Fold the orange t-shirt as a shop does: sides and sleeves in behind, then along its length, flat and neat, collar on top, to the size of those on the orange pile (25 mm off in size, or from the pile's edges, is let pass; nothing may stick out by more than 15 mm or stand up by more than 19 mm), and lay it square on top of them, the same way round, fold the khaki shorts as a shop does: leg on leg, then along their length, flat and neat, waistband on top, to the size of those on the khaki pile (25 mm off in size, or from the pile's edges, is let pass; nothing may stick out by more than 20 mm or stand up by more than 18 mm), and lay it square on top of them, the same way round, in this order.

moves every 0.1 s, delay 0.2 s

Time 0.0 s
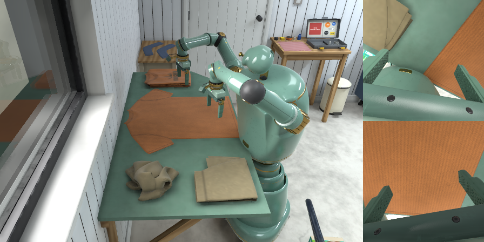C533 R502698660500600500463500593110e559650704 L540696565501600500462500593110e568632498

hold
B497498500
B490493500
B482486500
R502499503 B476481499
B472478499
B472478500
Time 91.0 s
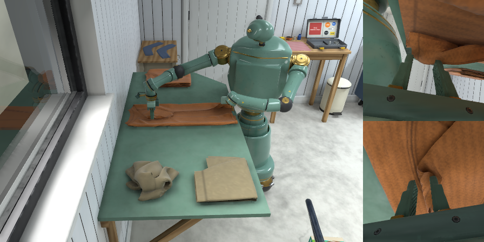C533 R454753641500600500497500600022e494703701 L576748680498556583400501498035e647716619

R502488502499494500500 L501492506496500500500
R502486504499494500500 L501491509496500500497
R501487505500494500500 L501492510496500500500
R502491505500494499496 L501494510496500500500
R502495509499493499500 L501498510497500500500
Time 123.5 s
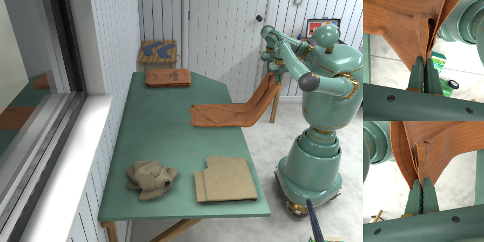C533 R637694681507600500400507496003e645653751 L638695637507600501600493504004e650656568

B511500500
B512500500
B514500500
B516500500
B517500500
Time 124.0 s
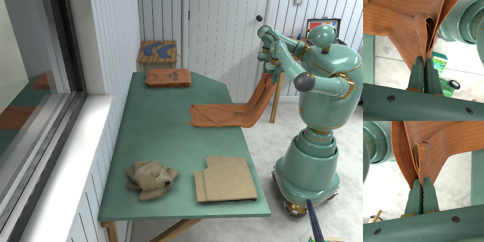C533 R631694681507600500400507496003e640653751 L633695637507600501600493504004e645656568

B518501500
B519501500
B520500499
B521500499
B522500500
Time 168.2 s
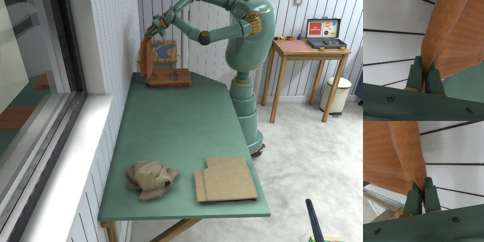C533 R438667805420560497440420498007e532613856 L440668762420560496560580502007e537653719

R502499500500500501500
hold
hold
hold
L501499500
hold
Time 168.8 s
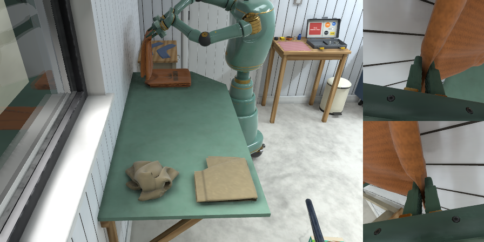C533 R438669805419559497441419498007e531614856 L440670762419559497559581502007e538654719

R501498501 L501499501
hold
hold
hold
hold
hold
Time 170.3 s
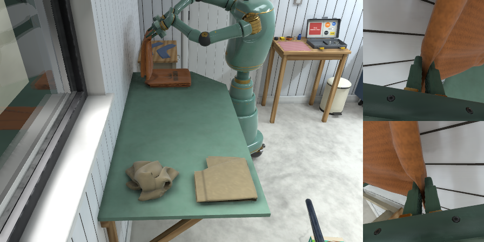C533 R438669806419559497441419498007e531615856 L440670762419559496559581502007e538654719

R500517500500500498500 L501517500501500498500
R505513499500500498500 L506514500500500498500
R511511500500500498500e499505505 L510510500500500498500
R516510501500500497500e500505511 L515510500500500497500
R518509501500500497500 L518510500500500497500
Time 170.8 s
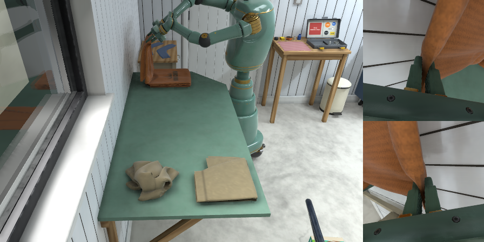C533 R437678805422562496438422498007e530620855 L439679762422562497562578503007e538657720

R519509501500500497500 L519509501500500497500
R519510501500500497500 L519510500
R518511500 L518511500500500498500
R518512500500500499500 L518512500
R519513501500500499500 L519513501500500499500
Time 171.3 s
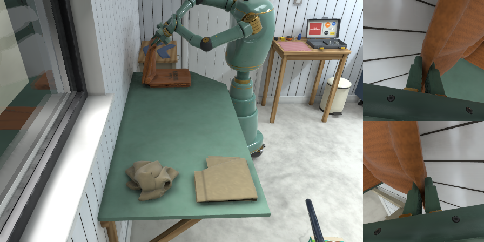C533 R447684806425566496434425497007e531621860 L449684763425566497566575503007e541663716

R520513501500500498500 L519513501500500499500
R520512501 L519513500500499498500e506508492
R519512501500500499500 L518512501
R517512501500500499500 L517512501499500499500
R515510500500500498500e500499500 L515510500499500498500
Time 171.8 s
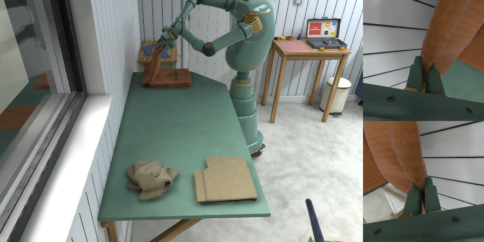C533 R457691806427568496432427497007e531622864 L459692763427568497568573504007e545669711

R512507500 L512508500500500498500
R508504500500500499500 L508505500
hold
R501500501
hold
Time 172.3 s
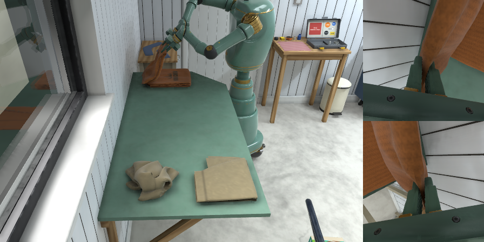C533 R464696806429570496430429497007e531622865 L466697763429570496570571503007e548673709

hold
hold
L501499500
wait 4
R505503500 L505503500
R510506500 L509506500
R513508500500501501500 L512508500
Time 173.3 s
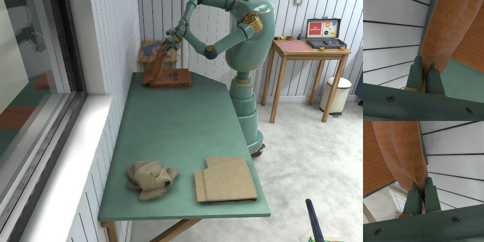C533 R464696807429570496430429497007e531622865 L466697763429570496570571503007e548673709

R513509501 L513510500
R514511501 L515512501500501501500
R516512501 L516512501
R517513500500500501500 L516513500
R517513500 L516514500
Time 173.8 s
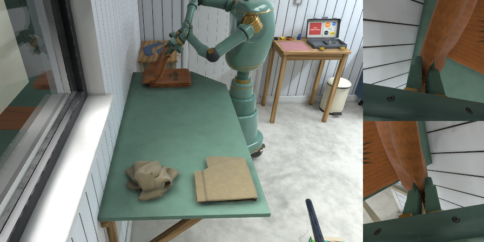C533 R470701807428570497430428497007e531625866 L472702764428570497570572503007e551677707

R517514500 L516514500500500501500
R516514501 L517514501
R516514501500501501500e500519504 L516514501
R515513500e501521506 L514514501
R514513500500500502500e501517503 L514514501500500501500
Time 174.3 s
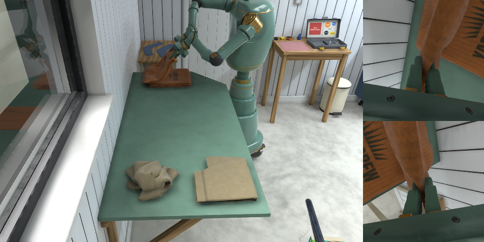C533 R479709807428569497431428497007e531630867 L481709764428569497569572503007e556682704

R514513500500500502500e500512499 L513513500500500502500
R514513500500500502500 L513514500500500502500
R513513501500500502500 L513513500499500502500
R513514501500500502500 L513514500499500502500
R512514501500500503500 L513514500500500502500
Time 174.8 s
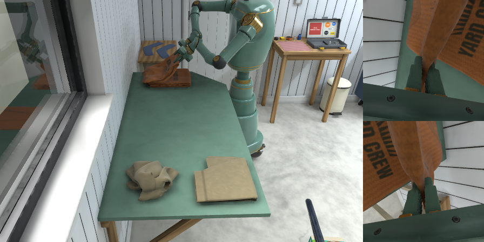C533 R487716807426567497433426497007e531639868 L488717764426567498567574503007e562687702

R513514500 L513514501500500502500
R513514500499500502500e503519501 L512514500500500502500
R512514500499500502500e506524505 L511515500500500502500e507504497
R511514501500500502500e506523503 L511515500500500502500e507503497
R510513501500500503500 L511513500500500503500
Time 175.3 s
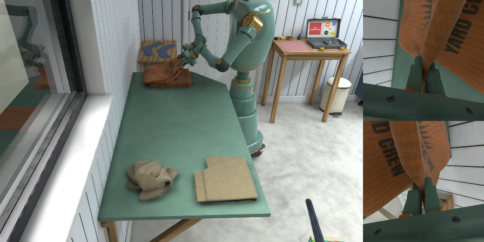C533 R493724808423564497436423497007e532647868 L495725765424565497565576502007e567691701

R511513500 L510513500
R511513500500500502500 L510514501500500502500
R510514500500500502500 L510514501500500502500
R510515500499500502500 L511515501500500502500
R510515500499500502500 L510515500500500502500
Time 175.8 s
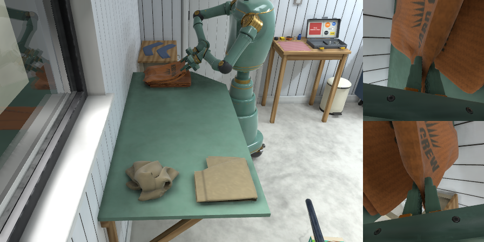C533 R499732808421562497438421497007e534657869 L501733765421562497562579503007e571694700

R510514500500500502500e509521502 L509514500500500502500
R509512501500500502500e510520503 L509513500500500502500
R507510501500500502500 L507510500500500502500
R505507500500500502500 L505508500
R503504500 L503504500500500501500
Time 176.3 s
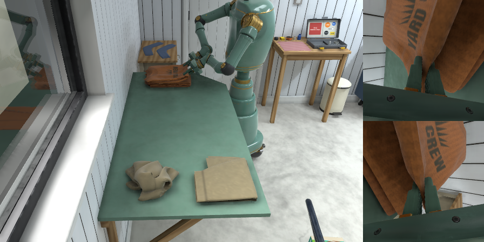C533 R504740808419559497441419497007e538667869 L506741765419559497559581503007e575697700

hold
hold
R501499500
L500500500
hold
hold
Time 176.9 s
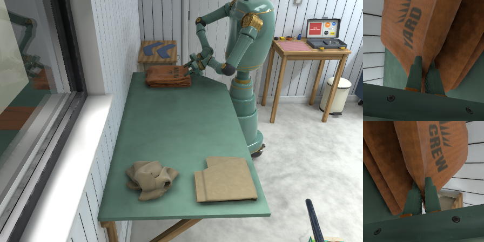C533 R505742808418558497442418497007e539669868 L507743765418558497558582503007e577697700

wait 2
R502501500 L502501500
R504504500499500501500 L504503500
R505505500 L505505500499500501500
R506505500 L506506500
R505505500 L505506500
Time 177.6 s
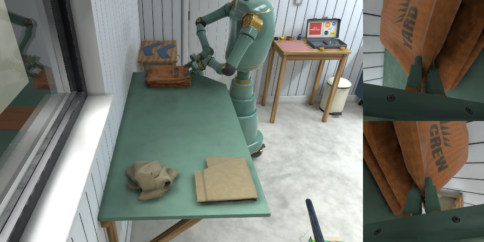C533 R506743808418557497443418498007e540670868 L508744765418558497558582503007e577698700

R504504500 L504504500
R503502500 L503502500
hold
hold
L500500500
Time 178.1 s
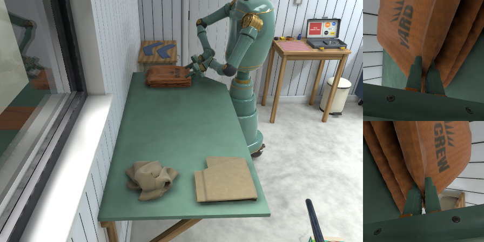C533 R508745808418557497443418498007e541672868 L510746765418557497557582502007e579699701

hold
R501499500500500500515 L500499501500500500505
R500498500500500500503 L499498500
R498497500500500500512 L498496500500499500511
R497497500 L497496500
R497496500500500500515 L498496500500500499510
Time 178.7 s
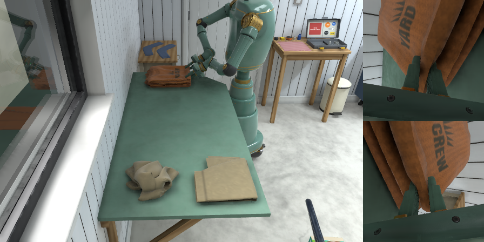C533 R508745808418557497443418498011e541672868 L510746765418557497557582502018e578699701

R498496500 L498496500e495497498
hold
L499499500
R500499501 L501499500
R502499501 L503499500
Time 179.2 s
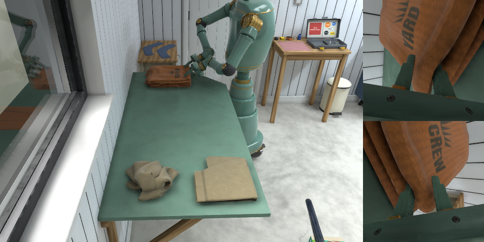C533 R507744808418557496443418498028e540671868 L509745765419558496558582502028e577698701

R505499500 L505499500
R508499500 L507499500
R510499500e501501500 L510499500
R511499500 L511500501
R511499500 L511500501
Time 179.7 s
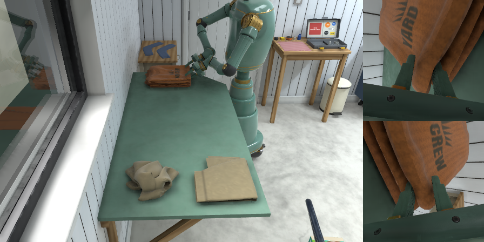C533 R509743809418557497443418498028e541672869 L511744765418558496558582502028e578698700

R511499501 L511499500
R511499501 L511499500
R511499501 L511498500
R512498500 L512498500
R512497500 L512498500
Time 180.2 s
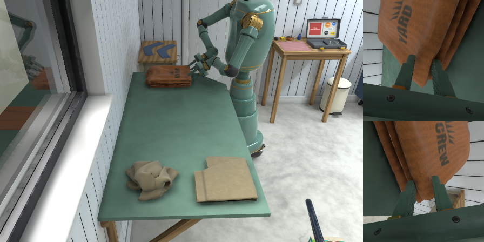C533 R515743809418557497443418498028e542674870 L516744766418558496558582502028e582700699

R512497500e502504501 L512497501
R513495501500500499500e501502502 L513495501500500499500
R513492501500500498500 L513492501500500498500
R513489501500501497500 L513489500500500498500e504500498
R512487500 L513488500500500498500
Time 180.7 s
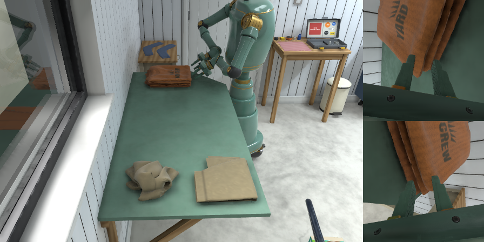C533 R522741809419558496442419497028e544676871 L524742766419559496559581502028e586701698

R510488500500500498500 L510489500500500498500
R508490500 L508491500
R504495500500500499500 L504494500500500499500
hold
hold
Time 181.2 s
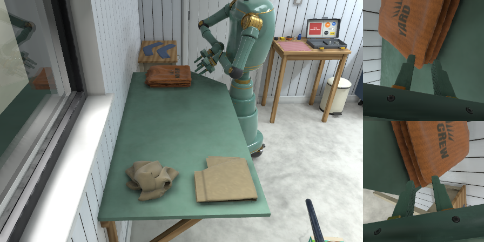C533 R528735809421561497439421498028e546677874 L529736766421561497561579502028e588702697

hold
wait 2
L500501500
hold
hold
R500500500500500499506 L500499500500500499506
